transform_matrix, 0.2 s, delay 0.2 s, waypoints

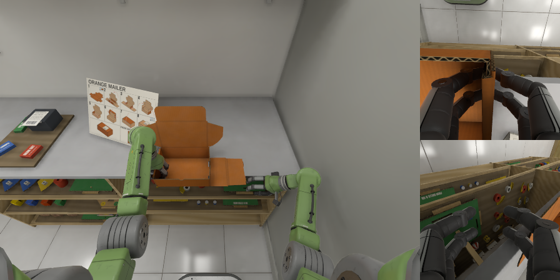R 504 -202 805, 24 64 -73, 0 75 66, 40, tips 19 -28 146, 18 28 146, -18 28 146, -18 -28 146. L 532 234 871, 0 -1 -100, -1 100 -1, 3, tips 18 8 142, 18 -11 142, -18 -11 142, -18 7 142. Base. Head 0 48. Camera 111 -1 1581, 67 0 -75, 0 -100 0
right matrix: -0.971 -0.004 0.240 0.504 0.156 0.750 0.643 -0.202 -0.182 0.662 -0.727 0.805; gripper: 0.040; thumb: 0.019 -0.028 0.146; index: 0.018 0.028 0.146; middle: -0.018 0.028 0.146; ring: -0.018 -0.028 0.146
left matrix: -1.000 -0.009 0.001 0.532 -0.009 1.000 -0.006 0.234 -0.001 -0.006 -1.000 0.871; gripper: 0.003; thumb: 0.018 0.008 0.142; index: 0.018 -0.011 0.142; middle: -0.018 -0.011 0.142; ring: -0.018 0.007 0.142
base: 0.000 0.000 0.000
head: -0.002 0.839

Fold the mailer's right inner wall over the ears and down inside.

right matrix: -0.971 -0.003 0.239 0.504 0.178 0.657 0.733 -0.172 -0.159 0.754 -0.637 0.825; gripper: 0.041; thumb: 0.019 -0.027 0.146
left matrix: -1.000 0.007 -0.002 0.531 0.007 1.000 -0.003 0.234 0.002 -0.003 -1.000 0.867; gripper: 0.000; thumb: 0.018 -0.014 0.129; index: 0.018 0.021 0.122; middle: -0.018 0.021 0.122; ring: -0.018 -0.027 0.118
head: -0.006 0.840
